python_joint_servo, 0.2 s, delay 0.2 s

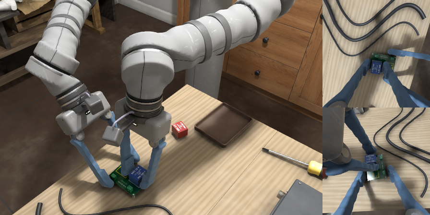R joints 55 12 -45 52 93 -80 -29, 712 -32 821, 20 57 -80, 95 -32 0, 65. L joints 68 -4 -59 36 76 -95 44, 720 14 833, 19 -5 -98, -32 -95 -2, 36. Camera 1064 187 1361, -70 -25 -67, -33 94 0
right.servo_j([0.968, 0.210, -0.794, 0.903, 1.625, -1.393, -0.502])
right.gripper.move(0.065)
left.servo_j([1.192, -0.064, -1.024, 0.636, 1.335, -1.666, 0.771])
left.gripper.move(0.036)

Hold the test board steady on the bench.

right.servo_j([0.970, 0.221, -0.793, 0.925, 1.633, -1.406, -0.484])
right.gripper.move(0.071)
left.servo_j([1.196, -0.059, -1.020, 0.652, 1.343, -1.686, 0.784])
